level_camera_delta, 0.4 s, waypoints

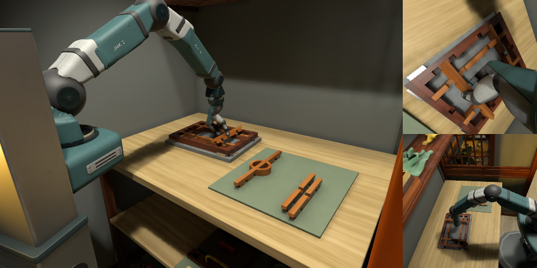R 86 393 1005, 59 78 -23, -62 61 49, 2, tips 15 35 123, 16 59 125, 7 45 63. Base. Camera 452, -1 36 93, 100 3 0

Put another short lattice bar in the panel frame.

R499507499499500501498t502513496i503485494m500500500 B500500500
